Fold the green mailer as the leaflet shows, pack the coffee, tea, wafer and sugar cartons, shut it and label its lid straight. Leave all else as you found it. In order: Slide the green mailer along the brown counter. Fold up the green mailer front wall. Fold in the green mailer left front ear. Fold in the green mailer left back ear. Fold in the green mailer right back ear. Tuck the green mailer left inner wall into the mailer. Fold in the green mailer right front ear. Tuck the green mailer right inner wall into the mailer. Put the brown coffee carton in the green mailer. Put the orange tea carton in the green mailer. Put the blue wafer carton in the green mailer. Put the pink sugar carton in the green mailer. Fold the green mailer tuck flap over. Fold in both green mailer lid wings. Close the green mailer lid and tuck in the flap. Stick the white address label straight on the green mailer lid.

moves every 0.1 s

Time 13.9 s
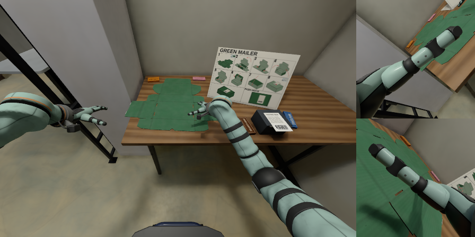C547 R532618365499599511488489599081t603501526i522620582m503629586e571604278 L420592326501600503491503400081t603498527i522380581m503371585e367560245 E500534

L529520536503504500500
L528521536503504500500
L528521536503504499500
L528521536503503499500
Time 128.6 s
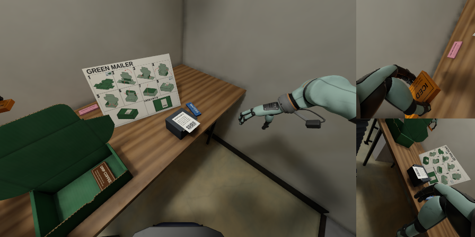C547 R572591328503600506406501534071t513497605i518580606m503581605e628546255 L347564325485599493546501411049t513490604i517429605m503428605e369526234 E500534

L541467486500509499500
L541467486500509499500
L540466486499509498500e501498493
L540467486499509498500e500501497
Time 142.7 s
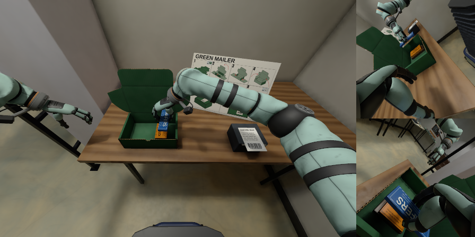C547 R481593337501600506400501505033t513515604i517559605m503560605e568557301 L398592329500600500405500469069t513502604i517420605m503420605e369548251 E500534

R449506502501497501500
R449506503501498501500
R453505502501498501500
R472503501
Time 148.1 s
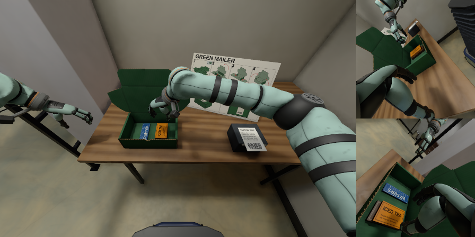C547 R483589336505600508408502539051t513508605i517571606m503571605e570550302 L398592328500600500405500469069t513502604i517420605m503420605e369548251 E500534

R552486495499522497500
R552485495500522497500
R553485496500522498500
R553485496499523498500
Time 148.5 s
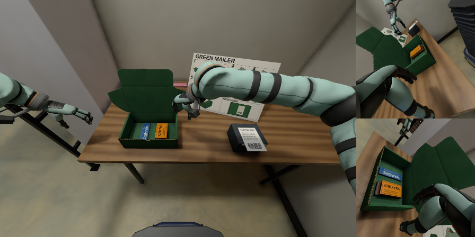C547 R506583334510599505426504567051t513508605i518571606m503571605e588541296 L398592328500600500405500469069t513502604i517420605m503420605e369548251 E500534

R553485495499523497500
R553485496500522497500
R553485496500522497500
R553485496500523497500
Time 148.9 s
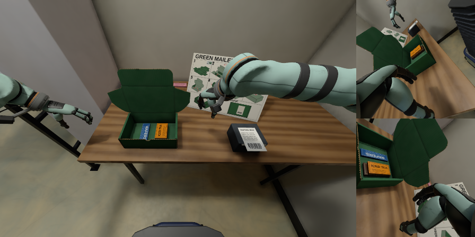C547 R529577333514599502452505588051t513508605i518571606m503571605e602532286 L398592328500600500405500469069t513502604i517420605m503420605e369548251 E500534

R553485496500523497500
R553485496500522498500
R553485496500522498500
R553485496500523497500
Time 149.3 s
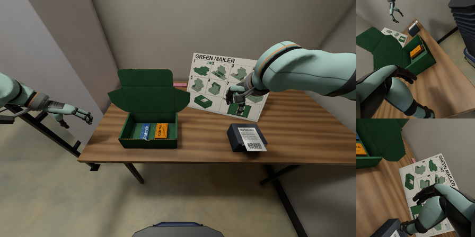C547 R551571331516599497484506599051t513508605i518571606m503571605e613526274 L398592329500600500405500469069t513502604i517420605m503420605e369548251 E500534

R553485496499523497500
R553485496500522497500
R553485496500522497500
R553485496500523497500
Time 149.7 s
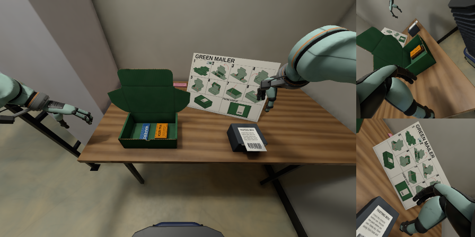C547 R574564330518598491518505598051t513508605i518571606m503571605e619523263 L397592329500600500405500469069t513502604i517420605m503420605e369549251 E500534

R553485496500523497500
R553485496500522497500
R553485496500522498500
R553485496500523498500
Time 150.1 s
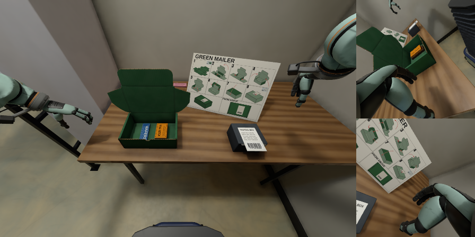C547 R597558328516598486550504587051t513508605i518571606m503571605e623522255 L397592329500600500405500469069t513502604i517420605m503420605e369549251 E500534

R553485495500523497500
R553485495501522497500
R553485496501522497500
R553485496500523497500
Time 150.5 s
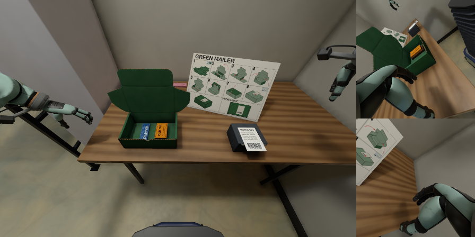C547 R619552327513597482576502565051t513508605i518571606m503571605e624522251 L397592329500600500405500469069t513502604i517420605m503420605e369549252 E500534

R550486496500521497500
R531492497500513498500
R511497498
R502498498
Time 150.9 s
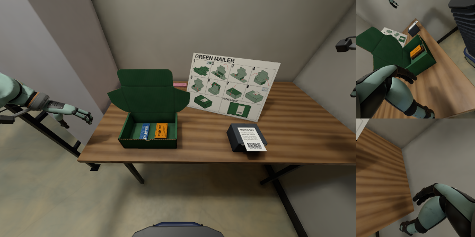C547 R630550326512597479585501553051t513508605i518571606m503571605e624522251 L397592329500600500405500469069t513502604i517420605m503420605e369549251 E500534

hold
hold
B501500506
B503499515
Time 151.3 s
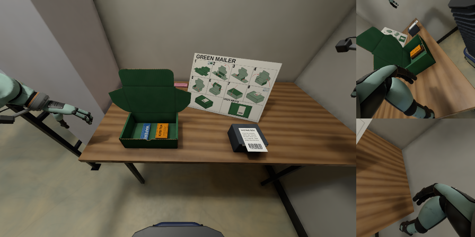C547 R630549326512597480585500553051t513508605i518571606m503571605e624522251 L397592329500600500405500469069t513502604i517420605m503420605e369549252 E500534

B506498525
B508497536
B510497546
B512497554
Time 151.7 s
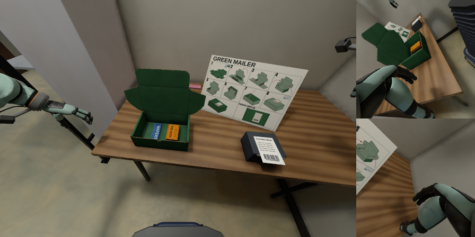C547 R630550326512597479585501553051t513508605i518571606m503571605e625522248 L397592329500600500405500469069t513502604i517420605m503420605e369549254 E500534

B513496561
B515495568
B516496572
B516496576
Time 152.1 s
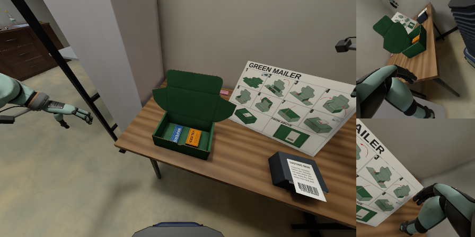C547 R630550326512597479585501553051t513508605i518571606m503571605e625522247 L397592329500600500405500469069t513502604i517420605m503420605e369549254 E500534

B517495578
B517495578
B517496577
B517496575
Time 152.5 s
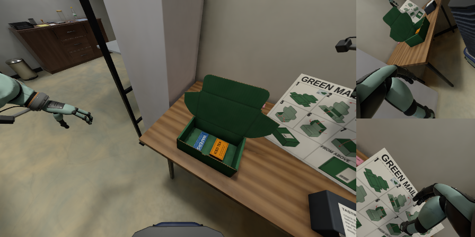C547 R630550326512597479585501553051t513508605i518571606m503571605e625522247 L397592329500600500405500469069t513502604i517420605m503420605e370549254 E500534

B516495571
L500499499 B514496564
B512497558
B510497550
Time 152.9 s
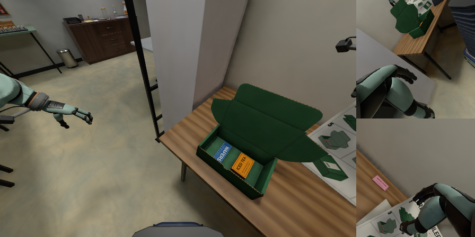C547 R630550326512597479585501553051t513508605i518571606m503571605e625522248 L397592328500600500405500469069t513502604i517420605m503420605e369548253 E500534

B509497541
B507498531
B505498521
B502499510
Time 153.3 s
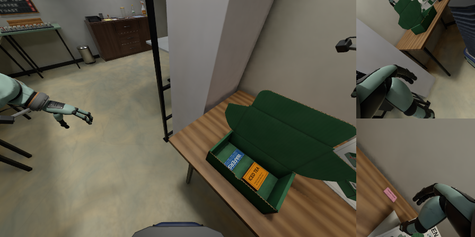C547 R630549326512597479585500553051t513508605i518571606m503571605e625522250 L398592328500600500405500469069t513502604i517420605m503420605e369548251 E500534

hold
hold
hold
hold
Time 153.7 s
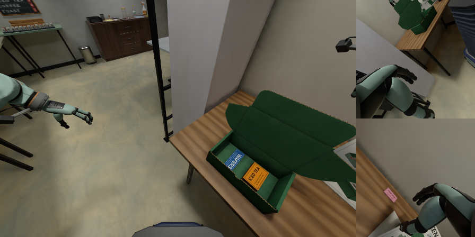C547 R630549326512597479585500553051t513508605i518571606m503571605e624522252 L398592329500600500405500469069t513502604i517420605m503420605e369549252 E500534

R511515506500499500500t500498500i500502500m500502500
R522531512t500494500i500506500m500506500
R527537514500498500500
R527538514
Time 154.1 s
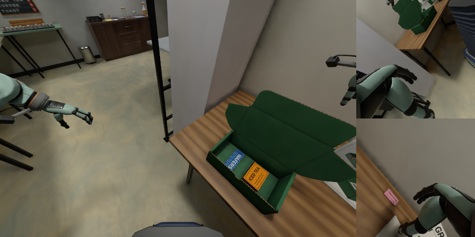C547 R639563331512597479584501554060t513503605i518576606m503576605e625525253 L397592329500600500405500469069t513502604i517420605m503420605e369549251 E500534

R526538513501498499500
R526537513501497499500
R527537513
R527537513501498500500
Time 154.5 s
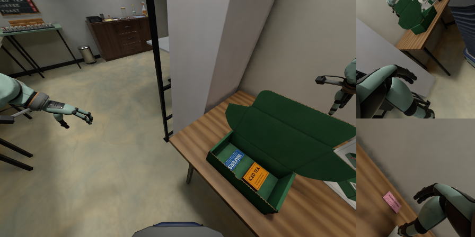C547 R651580338513597479583501556062t513502605i518577606m503577605e625531257 L398592329500600500405500469069t513502604i517420605m503420605e369549251 E500534

R525535512501498500500
R525533511501498499500
R524531510501498499500
R523530509501498499500
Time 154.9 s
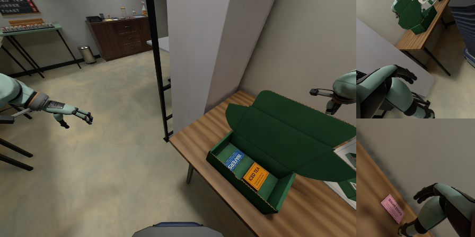C547 R662594343514597479581501558062t513502605i518577606m503577605e623538264 L397592329500600500405500469069t513502604i517420605m503420605e369548251 E500534

R523530509501498499500
R522528508501498499500
R513516504
R504504501
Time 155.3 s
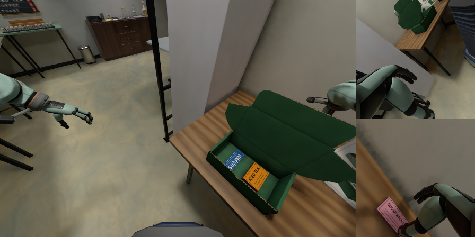C547 R669604346514597480580500560062t513502605i518577606m503577605e619547271 L397592328500600500405500469069t513502604i517420605m503420605e368548251 E500534

hold
R499498498
hold
hold
hold
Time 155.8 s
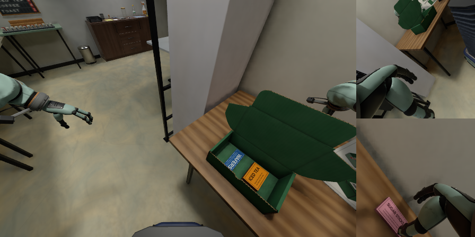C547 R669604346515597480580500560062t513502605i518577606m503577605e619547271 L397592329500600500405500469069t513502604i517420605m503420605e369548251 E500534

hold
R499498499
R498498499
hold
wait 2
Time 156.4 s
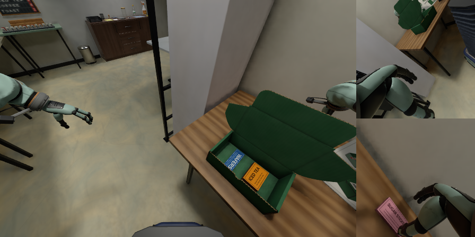C547 R669604346515597480580500560062t513502605i518577606m503577605e619547271 L397592329500600500405500469069t513502604i517420605m503420605e369548251 E500534

R499512499e495505507
R499526499
R499531500
R499530499
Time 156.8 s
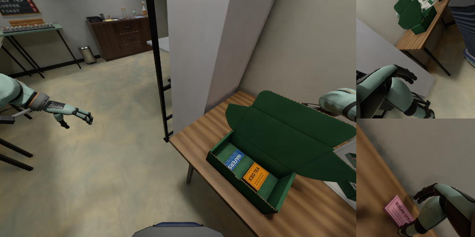C547 R669614347515597480580500560062t513502605i518577606m503577605e617551274 L398592329500600500405500469069t513502604i517420605m503420605e369549251 E500534

R499523498
R499514498
R499506498
hold
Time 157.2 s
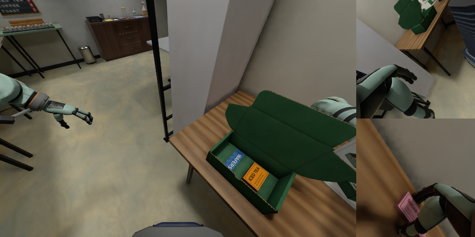C547 R668622347515597480580500560062t513502605i517577606m503577605e616556275 L397592329500600500405500469069t513502604i517420605m503420605e369549251 E500534

hold
hold
Rt500504500i500497500m500495500
hold
Rt500504500i500497500m500495500
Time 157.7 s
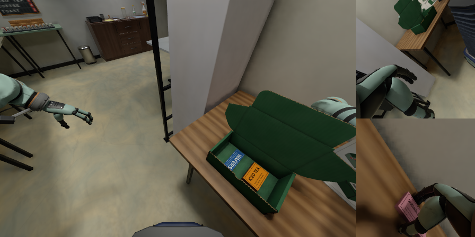C547 R668622347515597480580500560057t513505605i517575606m503573605e616556275 L397592329500600500405500469069t513502604i517420605m503420605e369549251 E500534

Rt500504500i500496500m500495500
Rt500504500m500495500
Rt500504500i500496500m500495500
Rt500504500i501496500m500495500
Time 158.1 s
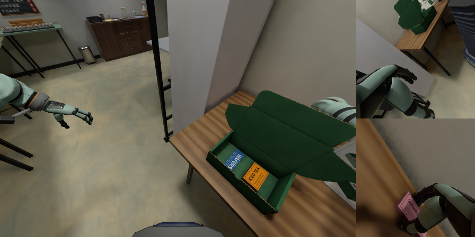C547 R668622347515597481580500560049t513509605i517572605m503567605e616556275 L398592329500600500405500469069t513502604i517420605m503420605e369549251 E500534

Rt500504500i501496500m500495500
Rt500504500i500496500m500495500
Rt500504500i500495500m500495500
Rt500499500i500495500m501500500
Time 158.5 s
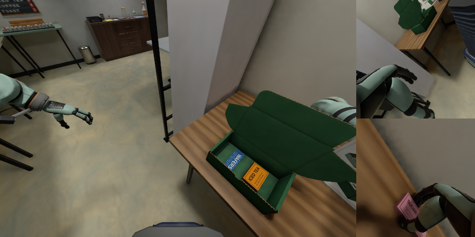C547 R668622347515597481580500560042t513511605i518569605m503563606e616556275 L397592329500600500405500469069t513502604i517420605m503420605e369549251 E500534

Ri500495500m500501500
Ri500495500
Ri500495500
Ri500495500
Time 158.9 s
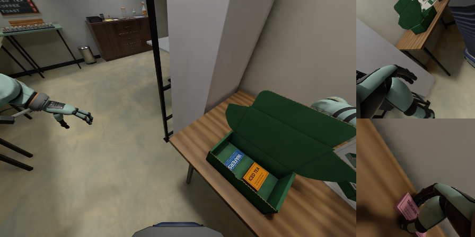C547 R668622347515597481580500560042t513510605i517564606m503565606e616556275 L398592329500600500405500469069t513502604i517420605m503420605e369549251 E500534

Ri500494500
Ri500494500
Rt500501500i500499500m500499500
Rt500508499i500496499m500497499
Rt501515498i500492498m500495499
Rt501520497i500488497m500494498
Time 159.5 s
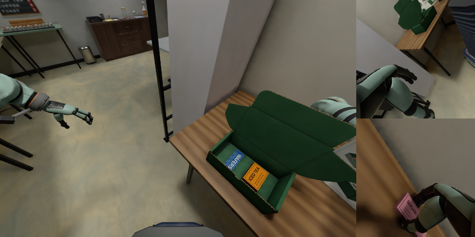C547 R668622347515597481580500560038t513512604i517562605m503563605e616556275 L398592329500600500405500469069t513502604i517420605m503420605e369549251 E500534

Rt501518497
Rt501518497i500486497m500493498
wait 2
R500492498
R500483499
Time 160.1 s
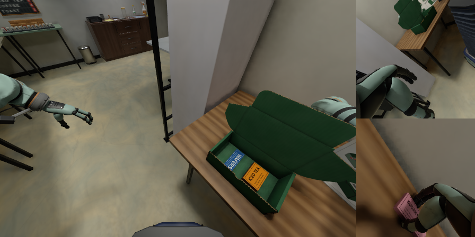C547 R669621346515597480580500560037t513512605i518561605m503562605e616555275 L397592329500600500405500469069t513502604i517420605m503420605e369549251 E500534

R499473499t500513498i500491498m501496499
R498465498
R495461496
R490461494t501514498
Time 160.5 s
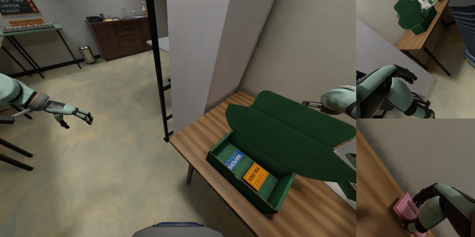C547 R668607346515597481580499560038t513512604i518561605m504562605e619548271 L397592329500600500405500469069t513502604i517420605m503420605e369549251 E500534

R483461491500501501500t501516498i499490498m500495499
R476461488500502501500t502518497i499489498
R473462487t502519497i499488498m500494499e505476485 Le501502504
R473462486499502500500i500487497
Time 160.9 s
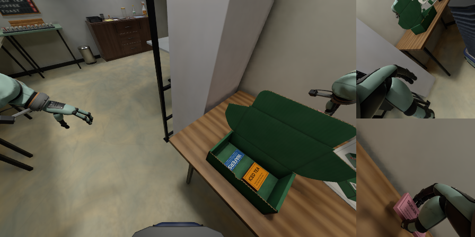C547 R658591342515597481581499559037t513512605i518562605m504562605e623537262 L397592329500600500405500469069t513502604i517420605m503420605e368549251 E500534

R472460485499503501500
R471458484
R471457483499502500500
R471456483499502500500
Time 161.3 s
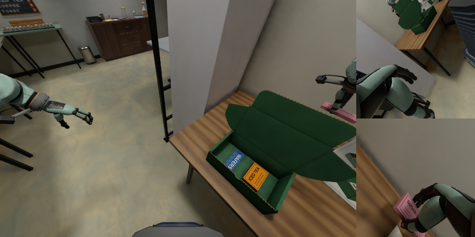C547 R646574335514597480583499556037t513512605i518561605m504562605e625529255 L397592329500600500405500469069t513502604i517420605m503420605e369549251 E500534

R471456483499502501500
R472458483499502501500
R473459484499502500500
R475461485499502500500
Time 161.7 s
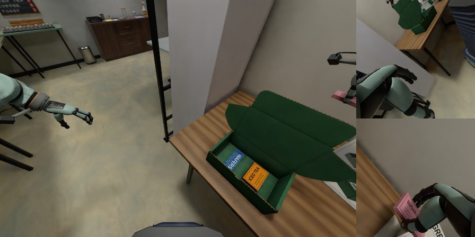C547 R634556328514597480584499554037t513512605i518561605m504562605e625524251 L398592329500600500405500469069t513502604i517420605m503420605e369549252 E500534

R484475491
R494491496
R500498499t502516497i499490497m500495498
Rt502514498i499491498m499496499
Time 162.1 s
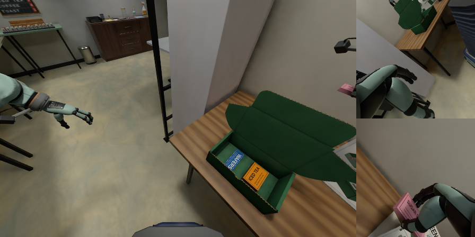C547 R630549326513597479585500553037t513512605i518561605m504562605e624522251 L398592329500600500405500469069t513502604i517420605m503420605e369549252 E500534

hold
B499502495
Rm500496499 B497506485
R499498498 B494510475
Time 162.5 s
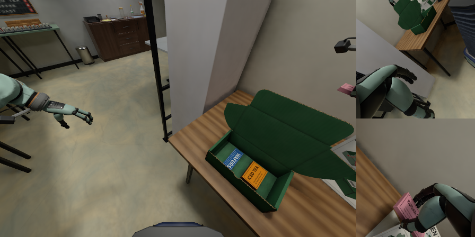C547 R630550326513597479585500553037t514512605i518562605m503562605e624522251 L397592329500600500405500469069t513502604i517420605m503420605e368549251 E500534

B492514465
B490518455
B489521446
B488524439
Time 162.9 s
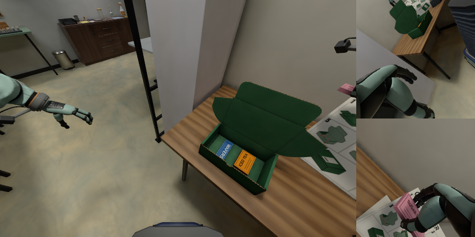C547 R630550326513597479585500553037t514512605i518562605m503562605e624522252 L397592329500600500405500469069t513502604i517420605m503420605e368549252 E500534

B486526432
B485528427
Rt500514498 B485530424
B485531422
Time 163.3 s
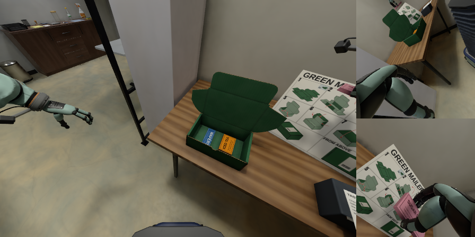C547 R630550326513597479585500553037t514512605i518562605m503562605e624522252 L397592329500600500405500469069t513502604i517420605m503420605e368549252 E500534

B484531422
B484531423
B485530426
B486528429
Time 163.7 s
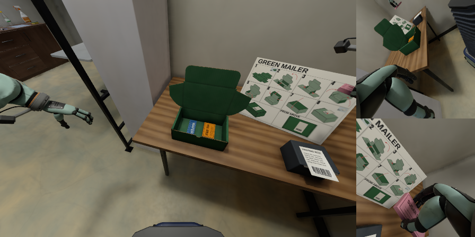C547 R630550326513597479585500553037t514512605i518562605m503562605e624523252 L398592329500600500405500469069t513502604i517420605m503420605e369549252 E500534

B487525434
B488523442
B489520450
B491516458
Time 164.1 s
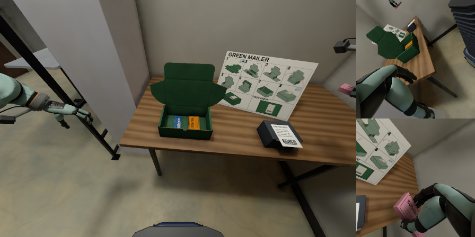C547 R630550326513597479585500553037t514512605i518562605m503562605e624523252 L398592329500600500405500469069t513502604i517420605m503420605e369549252 E500534

B494512468
B496509478
B497504489
Rt499514498m501496499
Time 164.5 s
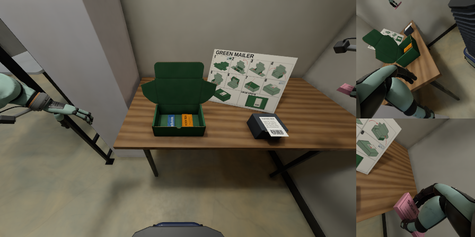C547 R630549326513597479585500553037t514512605i518562605m503562605e625523252 L398592329500600500405500469069t513502604i517420605m503420605e369549252 E500534

hold
hold
hold
hold
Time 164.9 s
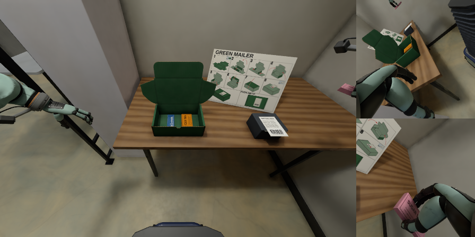C547 R630550326513597479585500553037t512512605i518561605m504562605e624522252 L397592329500600500405500469069t513502604i517420605m503420605e368549252 E500534

R478505502500489500500
R457513507500478500500
R450515508500474500500t502515498m500495499
R449515508500474500500t502516497i500489498m500494498
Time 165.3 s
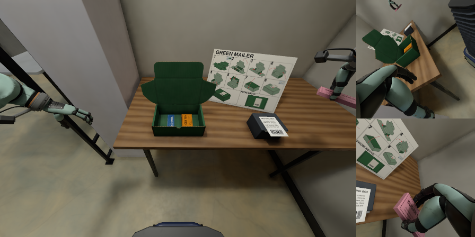C547 R616554329519597483568500573037t512512605i518562605m504562605e624523252 L397592329500600500405500469069t513502604i517420605m503420605e369549252 E500534

R449515508500474501500t502518497i499488498
R449515508500473501500t502519496m500493498
R450515508500473501500m500494498
R450516508500473501500
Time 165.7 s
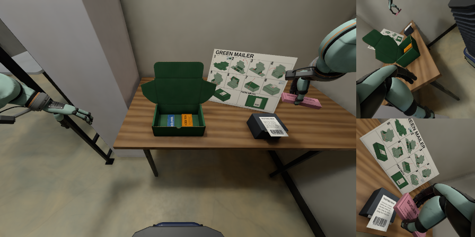C547 R594562333524597491534500594037t513512604i517562606m504562605e623525257 L398592329500600500405500469069t513502604i517420605m503420605e369549252 E500534

R449516508500473501500
R450515508500474501500
R450515508500474501500e491507521
R450515507500473501500
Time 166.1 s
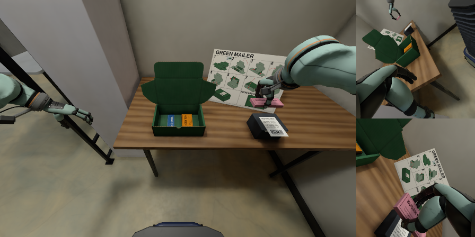C547 R572569338525597501495500600037t513513604i517562606m504562605e620528266 L398592329500600500405500469069t513502604i517420605m503420605e369549252 E500534

R450515507500473501500
R450516508500473501500
R451516509501474501500
R451515508501474501500
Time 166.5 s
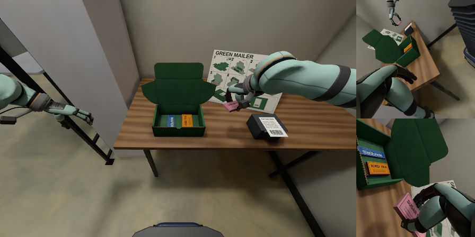C547 R550577342523597510457501590037t514513604i517562606m504562605e613534277 L398593329500600500405500469069t513502604i517420605m503420605e369549252 E500534

R451515508500473501500t500518497i500487497
R451515508500473501500
R451515508501474501500
R451515508501473501500
